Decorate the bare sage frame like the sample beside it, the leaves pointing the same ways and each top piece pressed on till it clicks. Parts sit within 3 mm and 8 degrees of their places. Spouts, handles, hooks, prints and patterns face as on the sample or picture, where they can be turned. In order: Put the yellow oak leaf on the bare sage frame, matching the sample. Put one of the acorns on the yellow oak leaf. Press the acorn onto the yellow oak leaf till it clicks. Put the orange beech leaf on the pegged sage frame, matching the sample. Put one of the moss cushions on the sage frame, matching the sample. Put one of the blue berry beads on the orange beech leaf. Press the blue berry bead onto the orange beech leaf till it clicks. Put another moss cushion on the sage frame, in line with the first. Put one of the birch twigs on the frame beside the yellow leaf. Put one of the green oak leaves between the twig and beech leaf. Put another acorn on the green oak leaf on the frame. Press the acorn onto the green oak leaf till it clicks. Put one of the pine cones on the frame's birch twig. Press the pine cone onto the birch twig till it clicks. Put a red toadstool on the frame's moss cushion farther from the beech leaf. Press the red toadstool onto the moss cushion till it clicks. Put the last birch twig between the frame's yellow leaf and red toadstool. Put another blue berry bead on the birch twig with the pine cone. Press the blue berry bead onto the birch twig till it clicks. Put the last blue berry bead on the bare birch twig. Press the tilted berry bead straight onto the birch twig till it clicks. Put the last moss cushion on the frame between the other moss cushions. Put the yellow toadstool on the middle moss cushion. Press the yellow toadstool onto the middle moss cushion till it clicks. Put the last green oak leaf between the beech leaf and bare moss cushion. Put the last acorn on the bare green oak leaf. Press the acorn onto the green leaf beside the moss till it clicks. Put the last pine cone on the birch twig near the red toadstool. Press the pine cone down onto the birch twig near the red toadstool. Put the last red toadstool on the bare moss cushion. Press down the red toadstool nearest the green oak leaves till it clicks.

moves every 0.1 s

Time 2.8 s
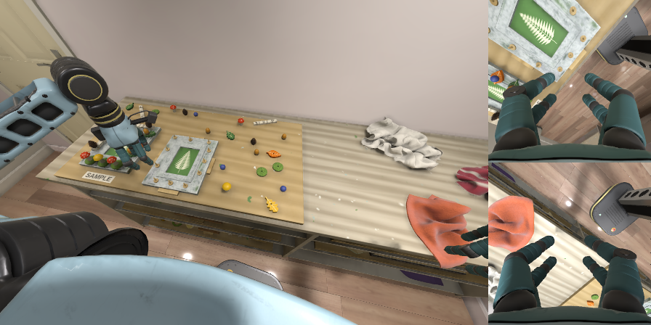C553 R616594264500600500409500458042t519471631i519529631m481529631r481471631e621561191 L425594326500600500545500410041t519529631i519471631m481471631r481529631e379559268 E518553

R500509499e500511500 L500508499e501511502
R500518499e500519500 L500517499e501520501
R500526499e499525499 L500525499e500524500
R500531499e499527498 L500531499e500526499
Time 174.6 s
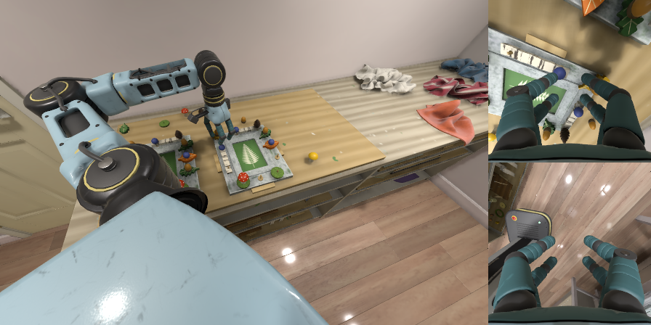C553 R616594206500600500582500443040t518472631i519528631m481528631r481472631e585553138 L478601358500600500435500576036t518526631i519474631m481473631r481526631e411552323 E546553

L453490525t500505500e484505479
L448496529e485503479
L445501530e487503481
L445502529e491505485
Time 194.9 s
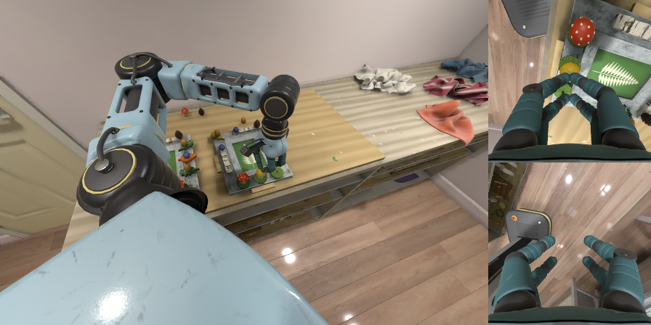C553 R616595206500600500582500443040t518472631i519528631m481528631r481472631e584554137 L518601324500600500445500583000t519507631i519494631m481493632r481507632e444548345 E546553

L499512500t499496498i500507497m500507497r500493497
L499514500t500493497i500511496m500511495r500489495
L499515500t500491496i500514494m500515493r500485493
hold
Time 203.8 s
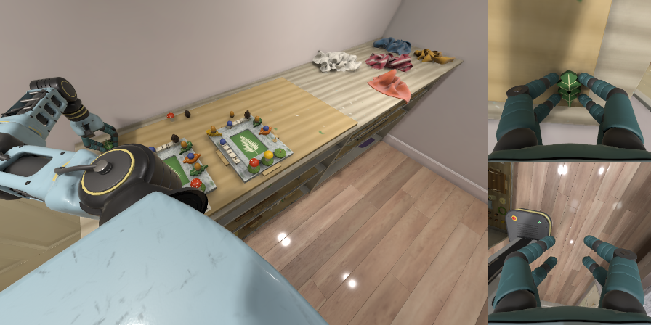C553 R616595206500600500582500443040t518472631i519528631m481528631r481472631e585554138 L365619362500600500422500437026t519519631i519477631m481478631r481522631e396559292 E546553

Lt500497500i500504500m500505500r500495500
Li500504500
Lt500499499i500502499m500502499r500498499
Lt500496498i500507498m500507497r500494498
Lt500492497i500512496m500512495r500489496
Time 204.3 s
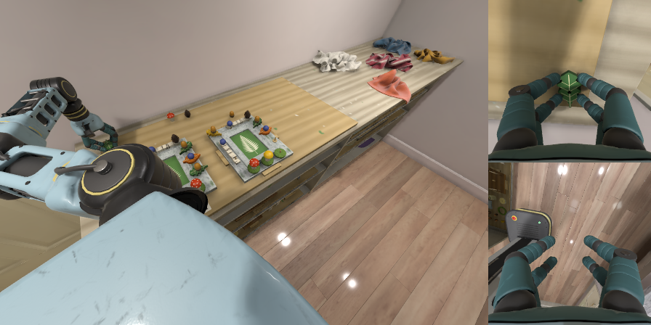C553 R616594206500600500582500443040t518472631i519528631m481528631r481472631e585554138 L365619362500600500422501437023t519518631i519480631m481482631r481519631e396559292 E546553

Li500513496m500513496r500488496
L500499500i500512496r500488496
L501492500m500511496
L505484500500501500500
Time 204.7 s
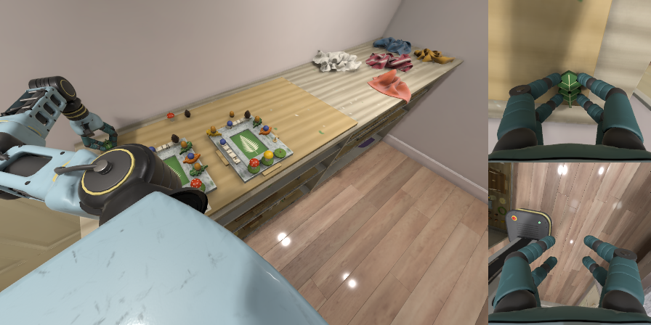C553 R616594206500600500582500443040t518472631i519528631m481528631r481472631e585554138 L366618362500600501422501437021t519518630i519480631m481482631r481518631e396559292 E546553

L515474499500504500500
L527469500500508500500
L543472500500512500500
L555479500500516500500
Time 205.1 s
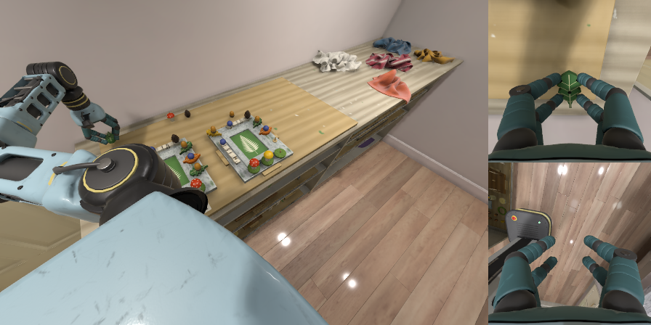C553 R616594206500600500582500443040t518472631i519528631m481528631r481472631e585554138 L376608362500600501416500445021t519518630i519480630m481483630r481518631e396556289 E546553

L563485501499518500500
L566488501499519500500
L567488501499519499500e500501501
L567488500500519499500e501503506
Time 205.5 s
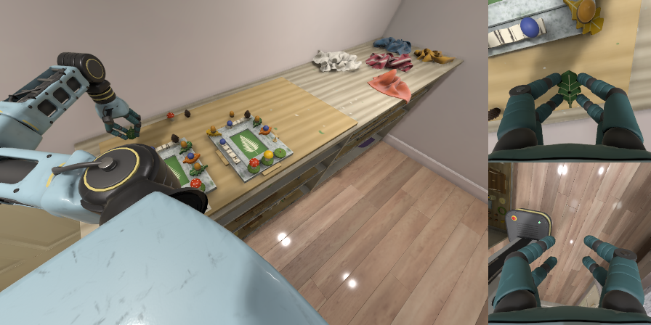C553 R616594206500600500582500443040t518472631i519528631m481528631r481472631e585554138 L396604363499600500407499463021t519518630i519480630m481483630r481518631e395555286 E546553

L567488500500520499500
L567488501500520499500
L567490501499519499500
L568491501499519499500
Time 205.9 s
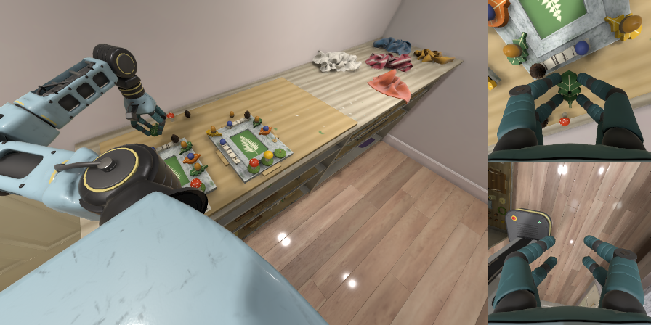C553 R616595206500600500582500443040t518472631i519528631m481528631r481472631e585554138 L423599363499600500401499489021t519518630i519480630m481483630r481518631e396555291 E546553

L568494501500520499500e508500531
L568497501500520499500e510501534
L568500501500520499500e512500536
L568503501500519499500e516497540
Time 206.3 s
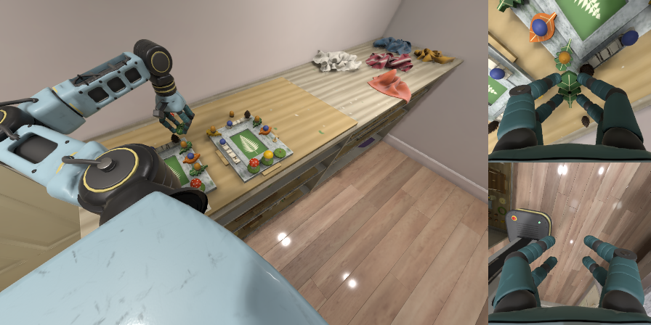C553 R616594206500600500582500443040t518472631i519528631m481528631r481472631e585554138 L447598363499600500401499513021t519518630i519480630m481483630r481518631e399554303 E546553

L568504500500520499500e520496542
L568505500500520499500e525497544
L568504500500520499500
L567504501500519499500
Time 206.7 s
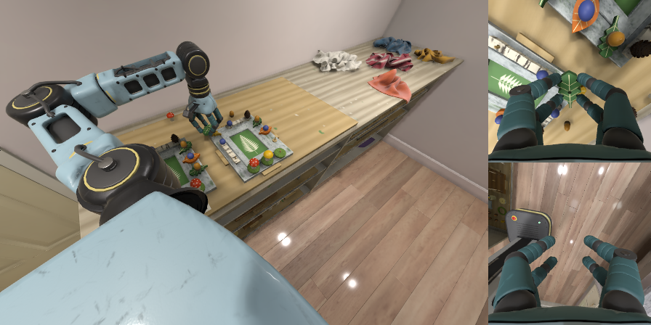C553 R616594206500600500582500443040t518472631i519528631m481528631r481472631e585554138 L471600364499600500407499537021t519518630i519480630m481483630r481518631e407552318 E546553

L567504501500519499500
L568504501500519499500
L568504500500520499500
L568504500500520499500
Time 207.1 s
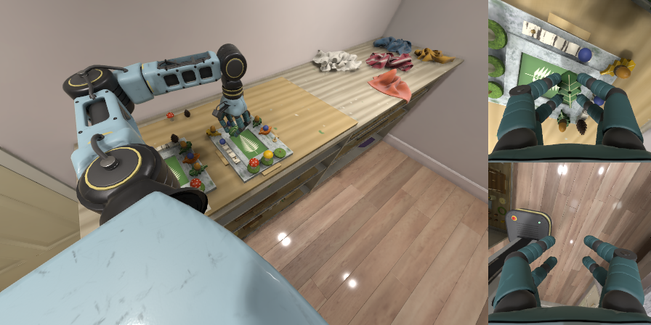C553 R616594206500600500582500443040t518472631i519528631m481528631r481472631e585554137 L494601364499600500418499558021t519518630i519480630m481483630r481518631e422551334 E546553

L567504500500520499500e554497530
L567504500500519499500e557497526
L565504501501519499500e557496521
L561505501501518499500
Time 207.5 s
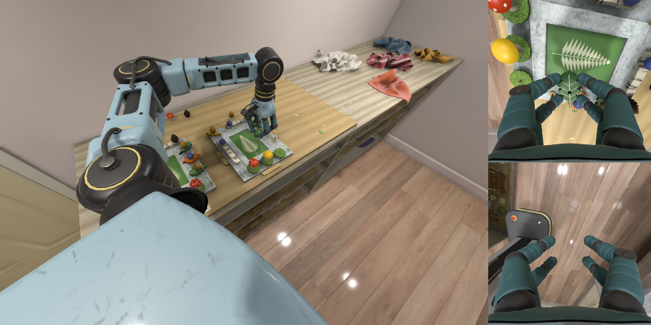C553 R616595206500600500582500443040t518472631i519528631m481528631r481472631e585554137 L515603364499600499432500573021t519518630i519480630m481483630r481518631e442551344 E546553

L549507500501514499500
L536509500501510498500
L519507500501506498500
L508504500
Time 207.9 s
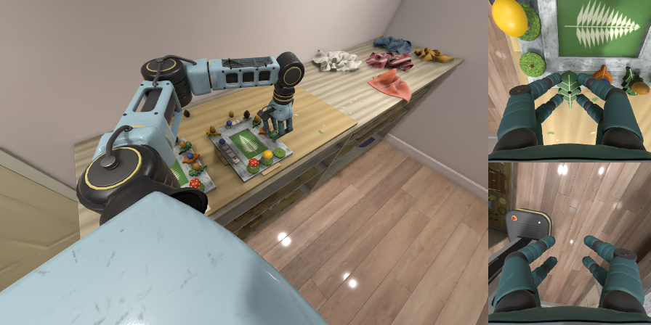C553 R616594206500600500582500443040t518472631i519528631m481528631r481472631e584554137 L529606365500600500444500583021t519518630i519480630m481483630r481518631e455551347 E546553

hold
hold
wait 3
L498499499
hold
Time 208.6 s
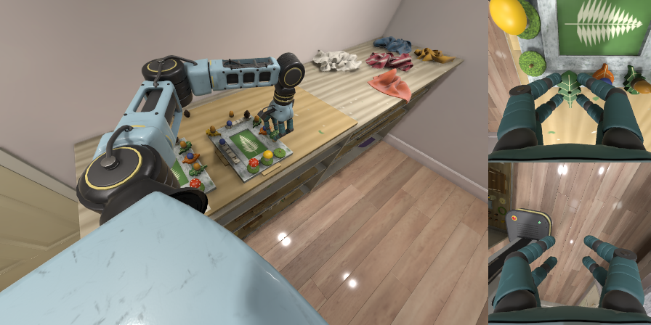C553 R616594206500600500582500443040t518472631i519528631m481528631r481472631e584554137 L530606365500600500444500583021t519518630i519480630m481483630r481518631e455551347 E546553

hold
L498499500
hold
hold
hold
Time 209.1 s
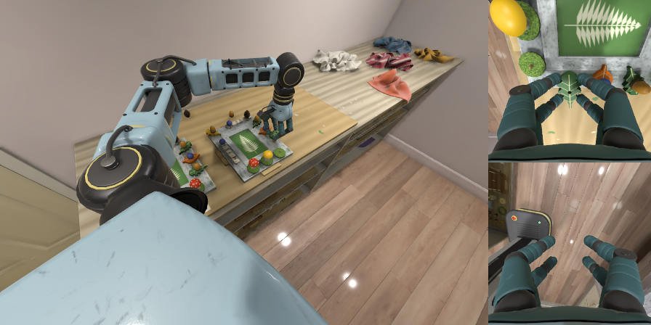C553 R616594206500600500582500443040t518472631i519528631m481528631r481472631e584554137 L530606365500600500444500583021t519518630i519480630m481483630r481518631e455551347 E546553

L498503499500502500500
L498507499500504500500
L498510500499504500500
L498511500
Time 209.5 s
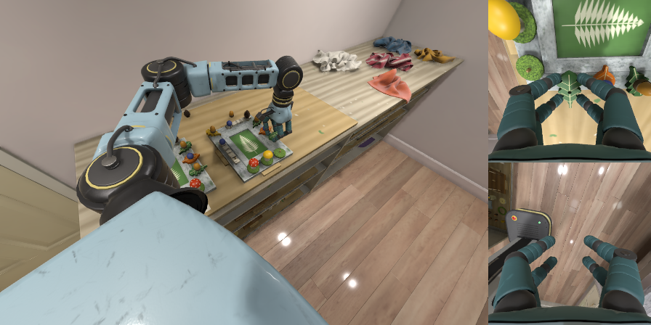C553 R616594206500600500582500443040t518472631i519528631m481528631r481472631e584554137 L529609365500600500447500585021t519518630i519480630m481483630r481518631e455552347 E546553

L498512500500501500500
L499511499
L499510499
L499508499
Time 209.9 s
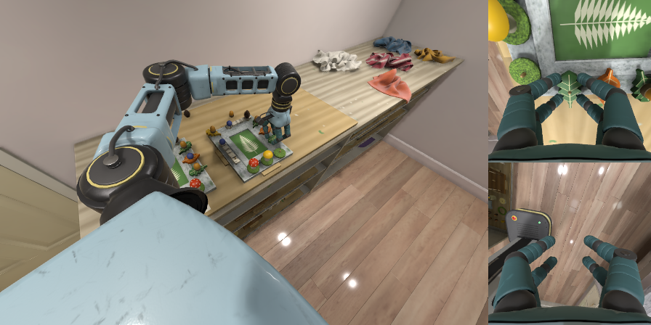C553 R616594206500600500582500443040t518472631i519528631m481528631r481472631e584554137 L529613365500600500448500585021t519518630i519480630m481483630r481518631e455553347 E546553

L499505500
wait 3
Lt500496499i500506498m500505499r500494498
Lt500499500i500499500m500499500r500499500
Lt500502500i500498500m500498500r500502500
Lt500503500i500498500m500498500r500502500
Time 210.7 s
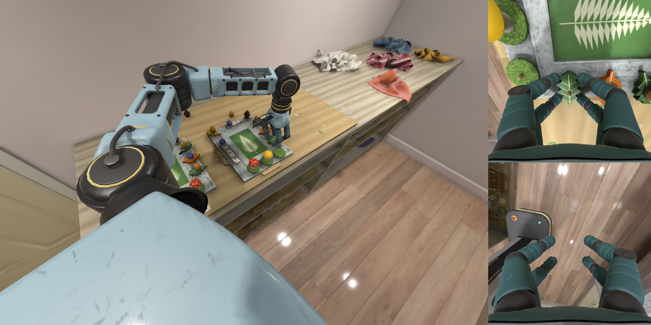C553 R616594206500600500582500443040t518472631i519528631m481528631r481472631e584554137 L529613365500600500448500585025t519519631i519478631m481480631r481520631e455554347 E546553

Lt500502500r500502500
L499500499
L499495500i500501500m500499500
L497486501t500501500r500501500
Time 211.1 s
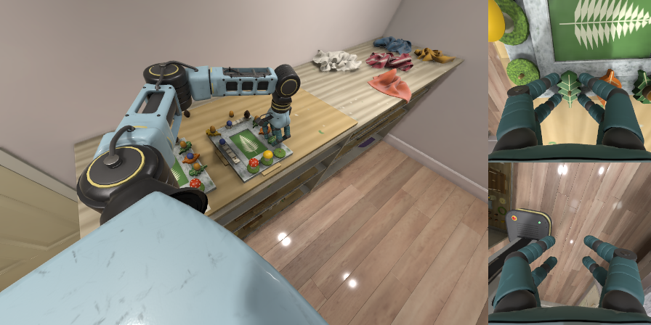C553 R616594206500600500582500443040t518472631i519528631m481528631r481472631e584554137 L529613365500600500448500585026t519521631i519478631m481480631r481521631e455553347 E546553

L492477508500499500500t500503500i500499500m500497500r500503500
L484472517i500498500m500497500
L476472527500498500500m500497500
L469477535500497500500
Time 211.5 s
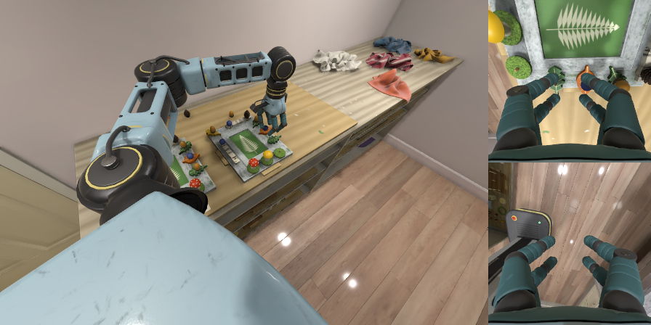C553 R616594206500600500582500443040t518472631i519528631m481528631r481472631e584554137 L523603372500600500446500584030t519524631i519477631m481477631r481523631e451551346 E546553

L464483541500496500500e486493497
L462489543500496500500
L462492544500497501500
L462495544501497501500
